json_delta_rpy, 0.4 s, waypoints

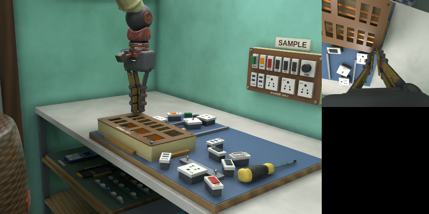R 519 321 84, 1 1 -100, -64 77 0, 8. Camera 304 -818 380, 24 94 -25, 97 -24 2

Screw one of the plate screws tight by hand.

{"arm": {"position": {"x": 1.0, "y": -7.4, "z": -1.0}, "rotation": {"roll": 0.3, "pitch": 0.6, "yaw": -57.3}}}
